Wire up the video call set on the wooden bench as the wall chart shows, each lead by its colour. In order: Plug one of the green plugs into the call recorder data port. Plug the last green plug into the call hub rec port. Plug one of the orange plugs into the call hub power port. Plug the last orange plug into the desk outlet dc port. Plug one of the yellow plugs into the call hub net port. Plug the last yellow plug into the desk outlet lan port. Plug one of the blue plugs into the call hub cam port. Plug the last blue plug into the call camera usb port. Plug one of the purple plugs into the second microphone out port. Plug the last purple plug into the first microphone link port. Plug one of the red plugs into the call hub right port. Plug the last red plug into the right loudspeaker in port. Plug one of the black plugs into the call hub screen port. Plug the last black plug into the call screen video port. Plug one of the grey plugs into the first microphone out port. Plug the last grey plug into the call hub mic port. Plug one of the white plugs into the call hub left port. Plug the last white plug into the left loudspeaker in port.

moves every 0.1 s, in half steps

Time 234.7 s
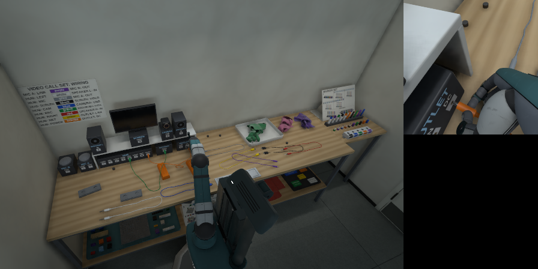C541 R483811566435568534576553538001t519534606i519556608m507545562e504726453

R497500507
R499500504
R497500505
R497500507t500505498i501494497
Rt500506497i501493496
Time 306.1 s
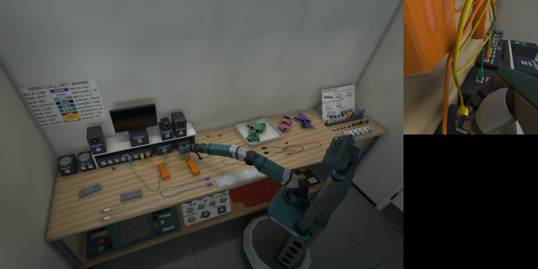C541 R471808560472559576405496469004t518531625i516555626m507545562e588756492

hold
R503500506t504520493i503483493
R503500508
hold
R505498507
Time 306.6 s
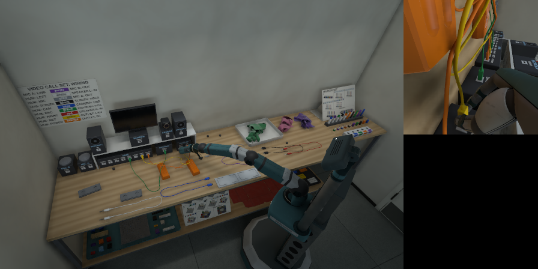C541 R471808561472559576405496469003t518532625i517556626m507545562e588756492

R503498508
R501500506
R499502506t503518494i503481493
R499504506
R503506506
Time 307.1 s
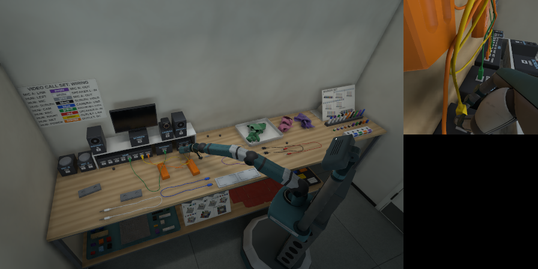C541 R470808561472559576405496469003t520532625i523556627m507545562e588757492

R505506505i497479491
R505502503500500500500
R504500501
R502500502
R498500502
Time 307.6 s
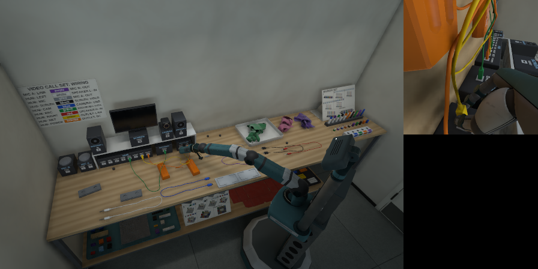C541 R471808561472559576405496469003t519532625i522556627m507545562e588756492

R499500506
R499502508
hold
hold
R504500499t503519494
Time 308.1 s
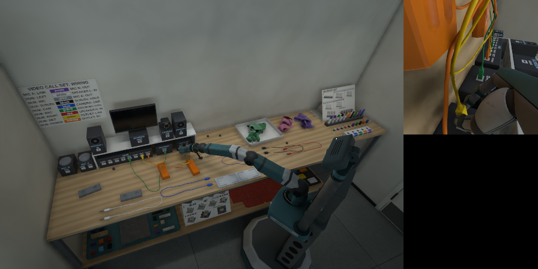C541 R470808561473559576405496469004t519532625i522556626m507545562e588757492

R505500493
R506502487500498500500
R508500485
R504498489t501514496i496486494
R499500494t500509497i496491496
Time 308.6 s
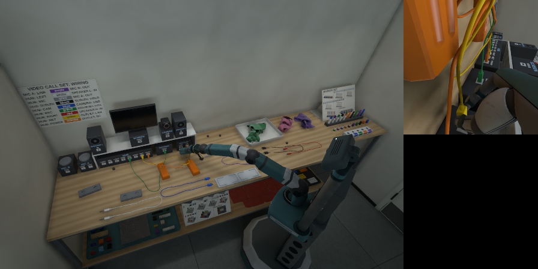C541 R472808559472559576405496468004t519531625i518556626m507545562e589752491

Rm500500501
R500500500t500510497i501492497
hold
hold
hold
R503498504
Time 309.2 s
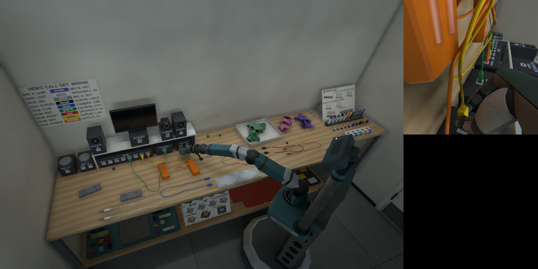C541 R472808559472559576405496468005t518531625i517556626m507545563e589753491

hold
R502500502
hold
hold
R500500500502498498500
R498502500505496493500t499510498i501491497
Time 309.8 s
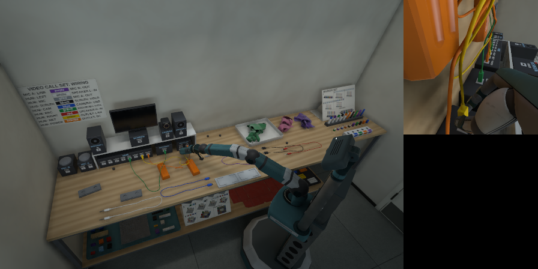C541 R472808559472558576405497468005t518531625i517556626m507545563e589752491

R498504498507494491500
R498502498508492489500
R498504498508492489500
R498504498506494489500
R498504498507494491500
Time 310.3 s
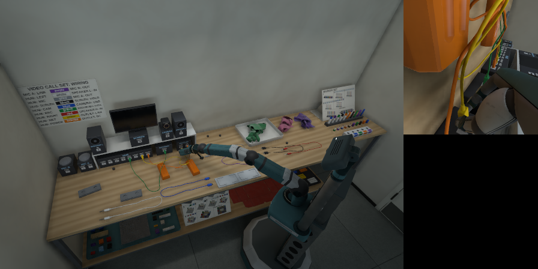C541 R471809559473556578408507463005t516531625i516556626m507545563e588755491

R498502498509492491500
R498502500507494491500
R497502505
R497500507
R497498507
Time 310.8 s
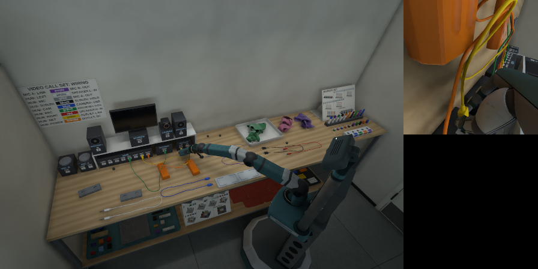C541 R470810559473554580410515459005t516531625i516556626m507545563e587759491

R497498507
R499500506
R499500508
R499494508t501512496i502489496
R500492510500502502500t501514496i502487496
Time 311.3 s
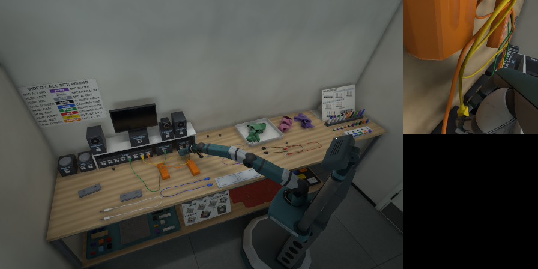C541 R470810560473554580410515459005t517531625i516556626m507545563e586761492

R502492510t500516495i502486495
Rt499517495i502484494
R499502504t499518494i503482492
R499504504500500500500t499518494i503481492
hold
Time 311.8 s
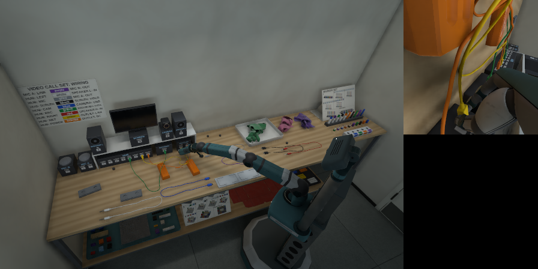C541 R470809561473554580410515460002t518533625i517555626m507545563e587761492

Rm500500499
hold
R499500504
R498500502
R498502502
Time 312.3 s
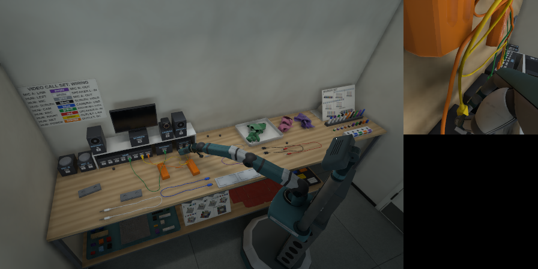C541 R470809560473554580410515460004t518532625i516556626m507545562e587761492

R500502502t498519494
R503500504
R501498504
R496498503
R494502503
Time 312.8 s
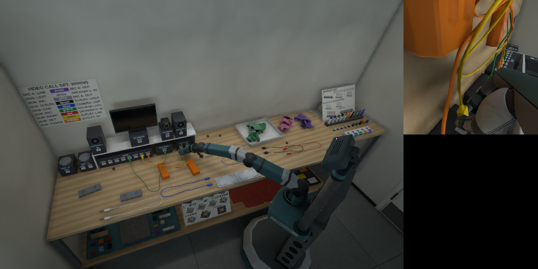C541 R470809560473554580410515460004t517532625i516556626m507545562e587761492

R494506503
R498506502
R503504504
R503500506
R503496504
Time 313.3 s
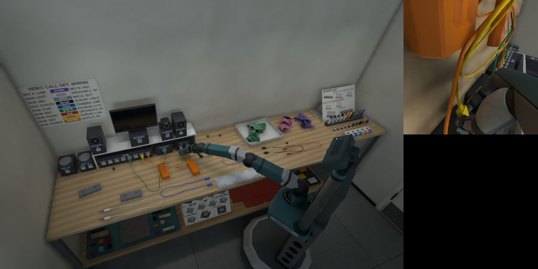C541 R470810561473554580410515460004t517532625i516556626m507545562e587761492

R501498504
R497498505
hold
R497500507
R497500509t497519494
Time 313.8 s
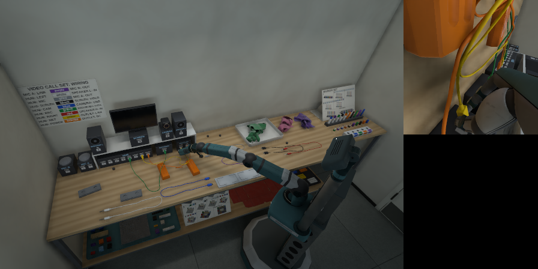C541 R470809561473554580410515460004t517532625i516556626m507545562e586762492

hold
hold
Rt501519494
hold
hold
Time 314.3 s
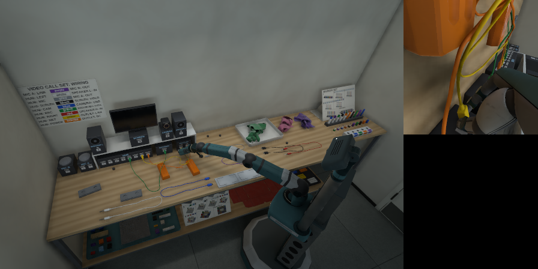C541 R470809561473554580410515460004t513531625i516555626m507545562e586762492

Rt503520494i503483493
hold
hold
R502500500
R503500491
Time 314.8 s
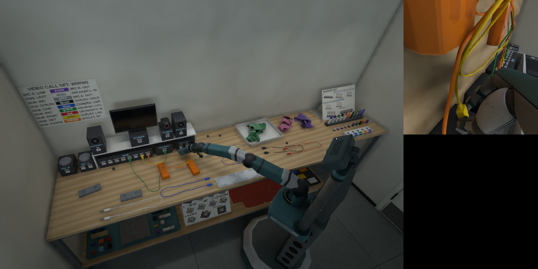C541 R470809561473554580410515460003t514532625i519555626m507545562e586762492

R504502487500498500500
R502500486t505513496i499488495
R502498490t506509497i499492497
Ri499492497
Rm500500501
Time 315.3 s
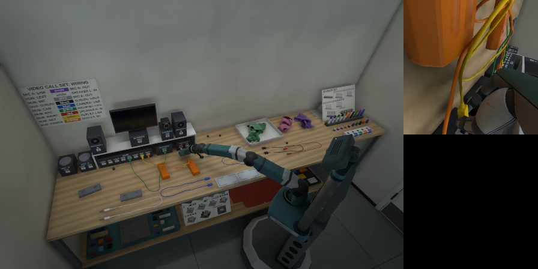C541 R471809559472554580410515459005t516531625i516556626m507545562e587757491

Rt502510497
hold
R501500496
R509494476500498500500
R520482459500496500500
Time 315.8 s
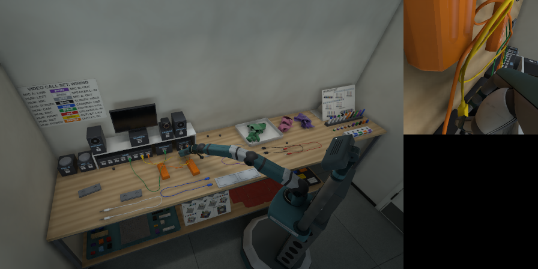C541 R471809556472554579410515458005t517531624i516556626m507545563e588754490

R529448465498498502500t500511498i502490497
R536420482497504505500t500512497i502489496
R552426496493508507500t500514496i502487495
R571452499493510509500t501512497i502488496
R581480500491512509500t501510497i501490497
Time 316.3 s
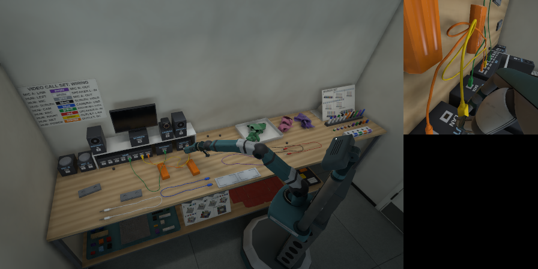C541 R483794551472555579408508461004t516532625i516556626m507545563e598731485

R581502502491512509500t501512497i502489497
R572532505493512507500t501514496i502487495
R560558507495510507500t502515495i503485494
R534572509t501513496i502486495m500500499
R510568513t501515496i502485495
